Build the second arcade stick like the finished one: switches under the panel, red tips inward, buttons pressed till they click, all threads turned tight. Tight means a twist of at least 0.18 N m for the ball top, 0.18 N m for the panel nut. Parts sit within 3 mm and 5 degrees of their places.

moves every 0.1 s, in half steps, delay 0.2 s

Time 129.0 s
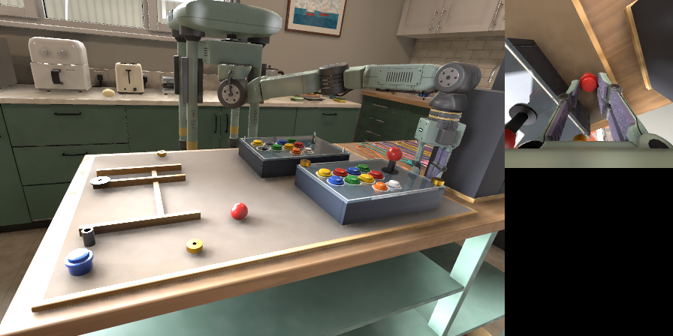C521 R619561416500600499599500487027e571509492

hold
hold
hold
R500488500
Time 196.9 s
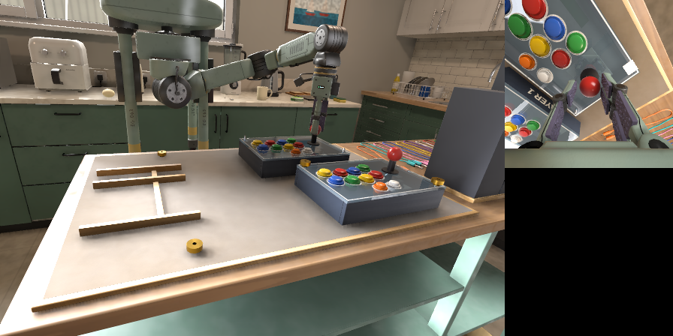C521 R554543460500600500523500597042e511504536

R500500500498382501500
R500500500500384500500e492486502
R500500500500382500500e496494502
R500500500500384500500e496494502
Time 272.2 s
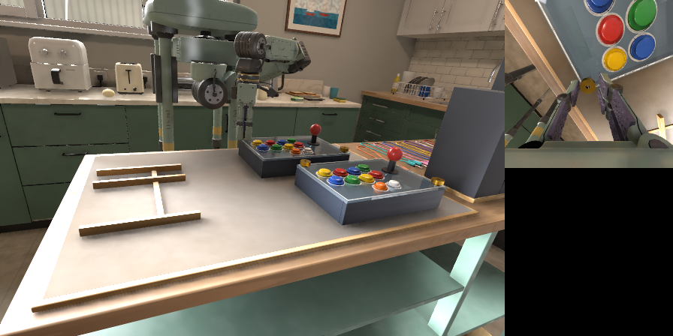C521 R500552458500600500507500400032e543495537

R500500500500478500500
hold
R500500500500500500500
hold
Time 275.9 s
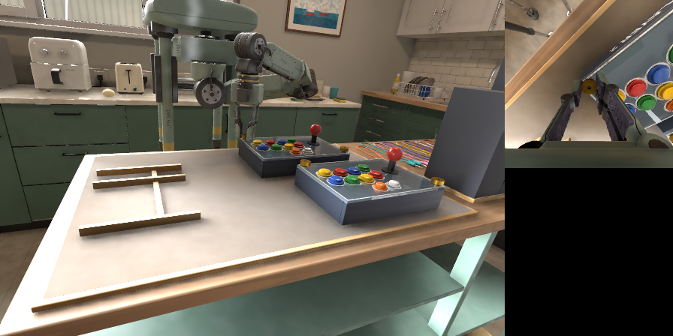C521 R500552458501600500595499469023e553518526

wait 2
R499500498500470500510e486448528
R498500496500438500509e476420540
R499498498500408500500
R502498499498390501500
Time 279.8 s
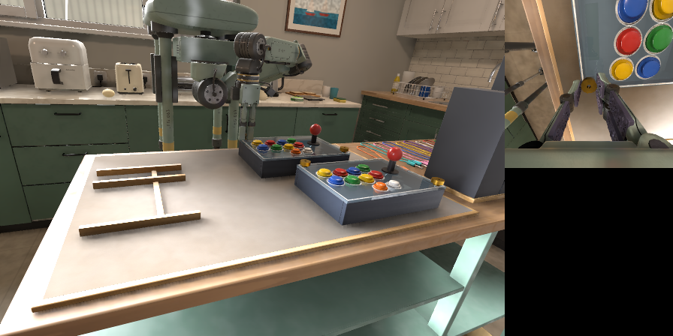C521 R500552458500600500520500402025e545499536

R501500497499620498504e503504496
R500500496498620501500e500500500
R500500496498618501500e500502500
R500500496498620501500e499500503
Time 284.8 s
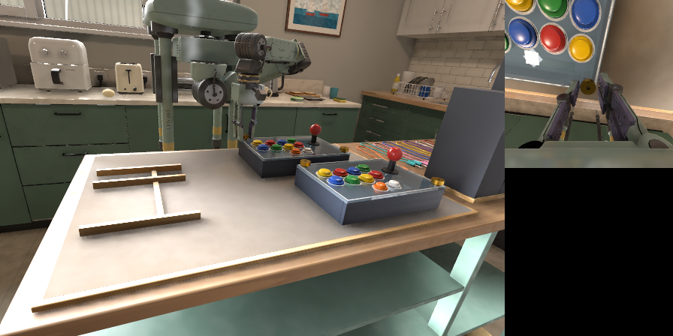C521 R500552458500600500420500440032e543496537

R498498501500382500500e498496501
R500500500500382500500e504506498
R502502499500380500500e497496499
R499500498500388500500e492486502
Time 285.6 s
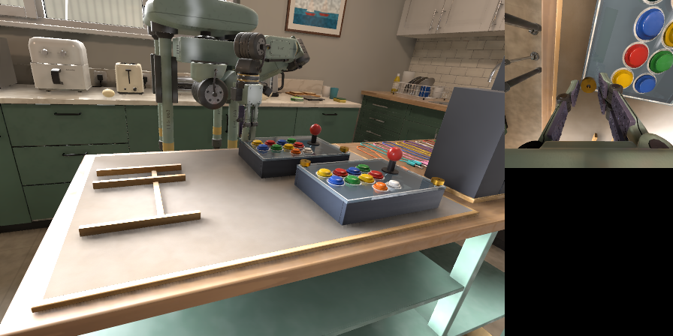C521 R500552457500600500558500419032e541492538

R500500500500528500481
R500500500500552500500
R500500500500562500500e525544484
R500500500500566500500
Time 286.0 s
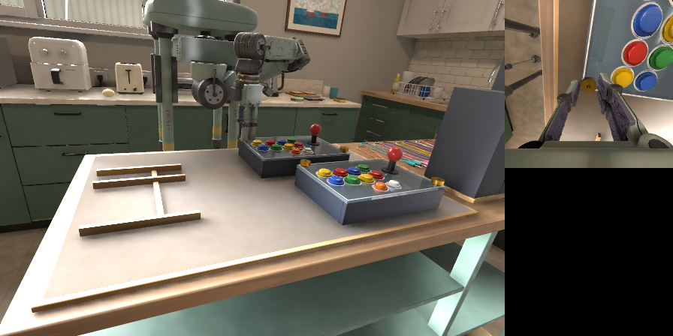C521 R500552458500600500547500412029e542493537

R502500499500586500500
R502500499500606500500
R501500497499616498500e515536482
R501500497498618501500e503510496
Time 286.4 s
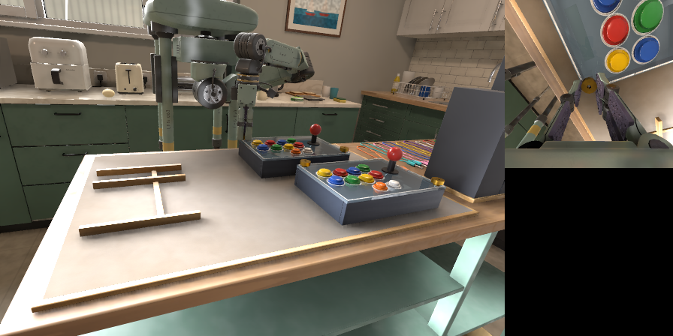C521 R500552458500600501479501402024e549507532

R500500496498618501500e500502500
R500500496498620501500e499498503
R500500496498618501500e497496504
R500500496498620501500e502508499
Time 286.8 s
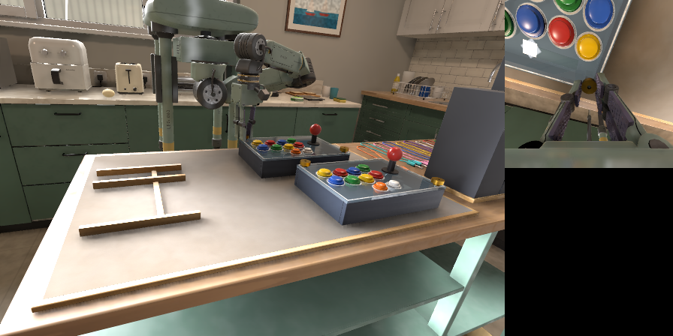C521 R500552458501600501416501445023e549508531

R497500495498620501500e503508496
R497500495498620501500e498496501
R497500495499618503500e496490505
R498500496501618502500e501502497
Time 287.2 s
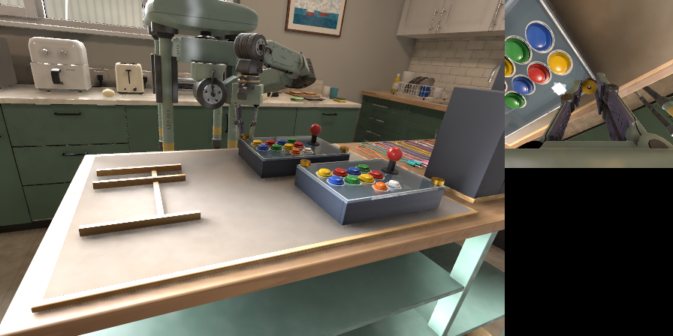C521 R501552458501600500405501531023e550509531

R498500496501620502500e503506494
R496500497499620503500e499500498
R496500497498620501500e496494502
R496498497500614500500e501498497
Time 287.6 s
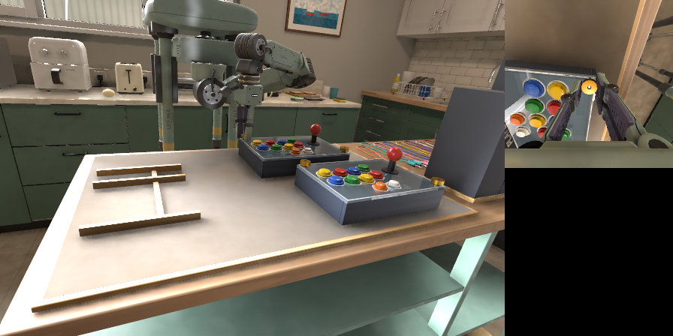C521 R501552458501600501464500593023e549508531

R500500500500490500500e500500500
hold
hold
hold
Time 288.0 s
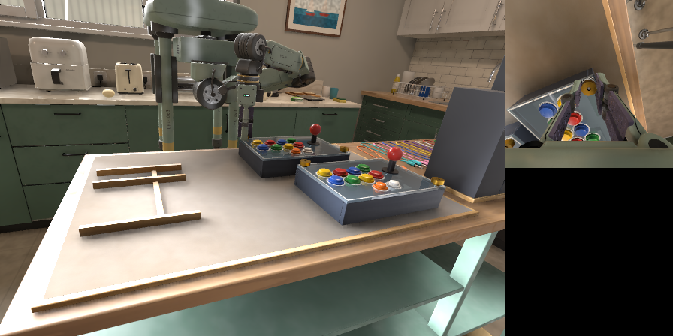C521 R500552458500600500494500600022e549508531

hold
R502500499500510500500
R502500499498524501500e497500504
R502500499498532501500e494490510
R502500499500530500500
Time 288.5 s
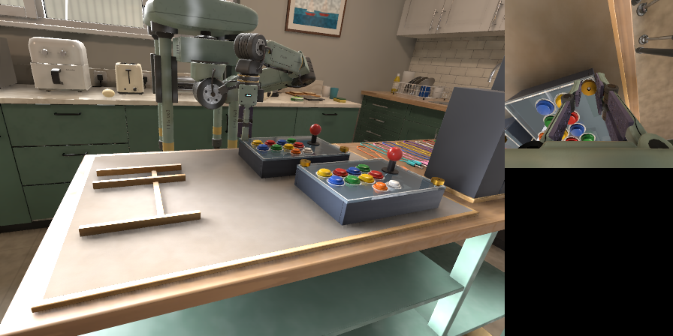C521 R500552458500600500496500600022e549508531

R502500499499518498500
hold
hold
R502500499500502500540
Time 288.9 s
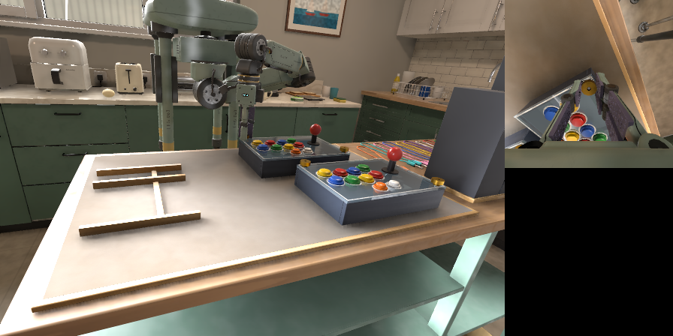C521 R500552458500600500514500599022e549508532

R502500499500502500540
R501500497500502500540
hold
R500500500
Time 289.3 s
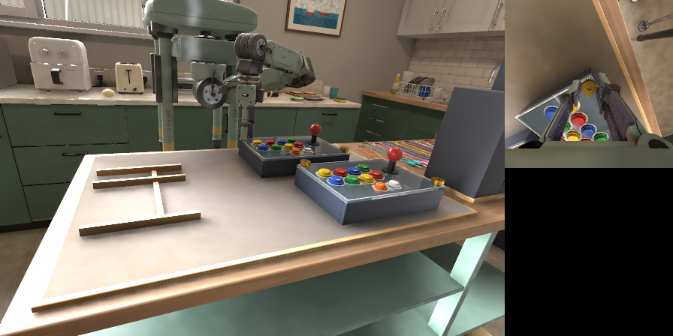C521 R500552458500600500515500599034e549508532

hold
hold
hold
R500488500
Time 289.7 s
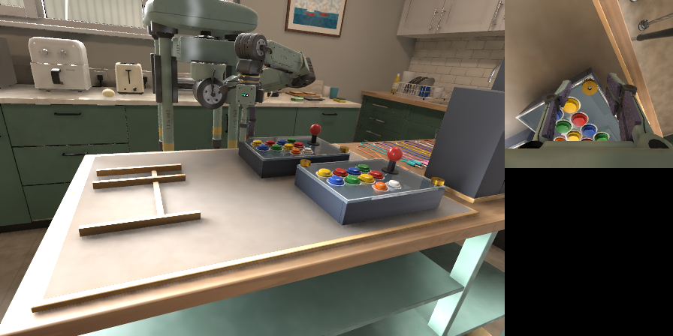C521 R500552458500600500516500599064e549508532

R500466500
R509446500e491474505
R523436496e486464512
R536430494e476448522
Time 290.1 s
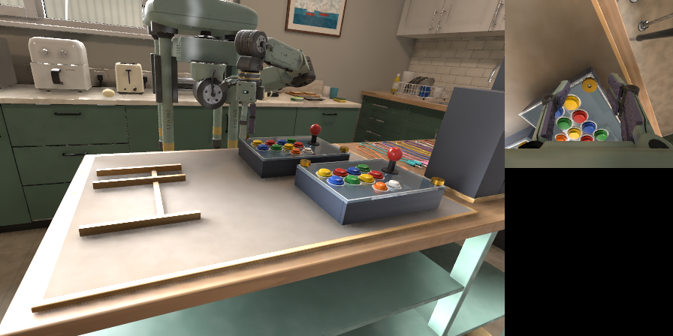C521 R500549458500600500516500599064e549507531

R544422492e477450520
R545424491
R540438494
R527462495
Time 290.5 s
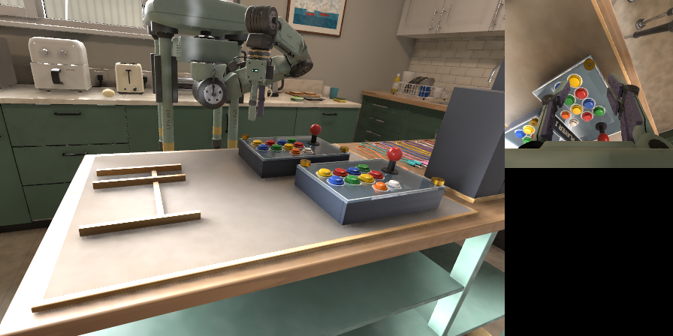C521 R507533457500600500516500599064e545497535

R512484498
R502496499
hold
hold
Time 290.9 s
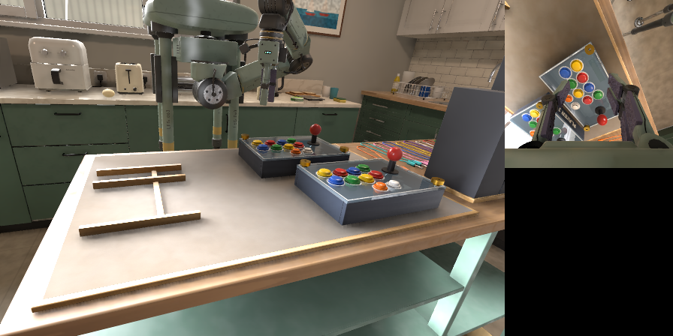C521 R513524455500600500516500599064e544495534

hold
hold
hold
hold
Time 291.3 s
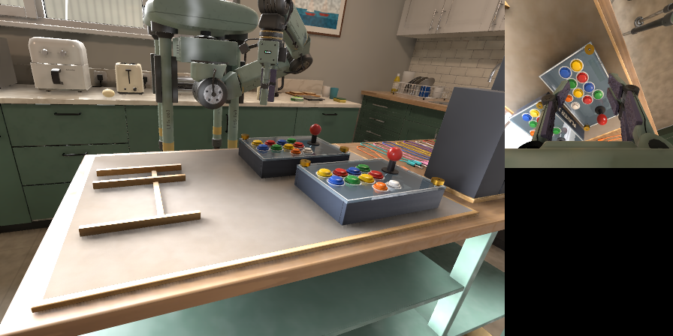C521 R513524455500600500516500599064e544495534

hold
hold
hold
hold
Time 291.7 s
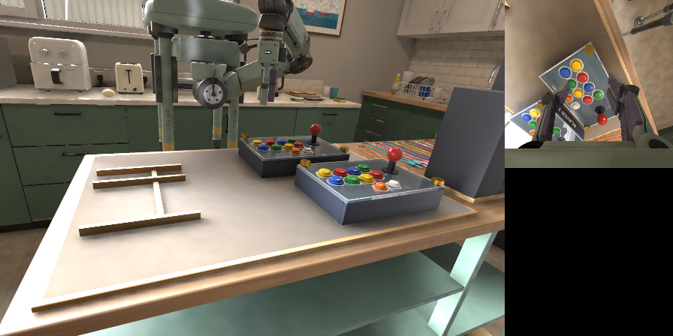C521 R513524455500600500516500599064e544495534

done
